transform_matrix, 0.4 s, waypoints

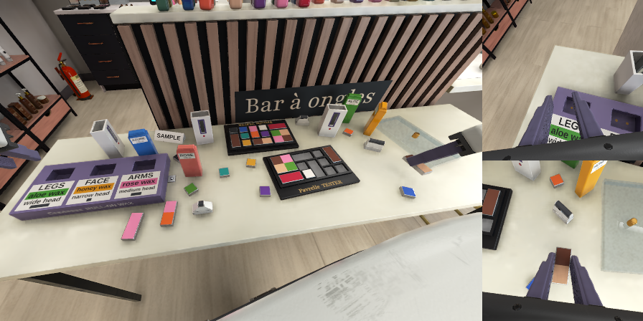R 280 -596 67, 40 -4 -92, -10 -99 0, 28. L 591 352 117, 60 12 -79, 20 -98 0, 35. Base. Camera 143 -28 430, 62 -24 -74, -35 -94 0
right matrix: 0.912 -0.101 0.398 0.280 -0.091 -0.995 -0.043 -0.596 0.400 0.003 -0.916 0.067; gripper: 0.028
left matrix: 0.773 0.198 0.603 0.591 0.154 -0.980 0.124 0.352 0.615 -0.003 -0.788 0.117; gripper: 0.035
base: 0.000 0.000 0.000

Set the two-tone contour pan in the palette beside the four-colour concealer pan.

right matrix: 0.757 -0.560 0.337 0.331 -0.513 -0.828 -0.225 -0.519 0.405 -0.003 -0.914 0.067; gripper: 0.024
left matrix: 0.773 0.197 0.603 0.591 0.154 -0.980 0.123 0.352 0.615 -0.002 -0.788 0.117
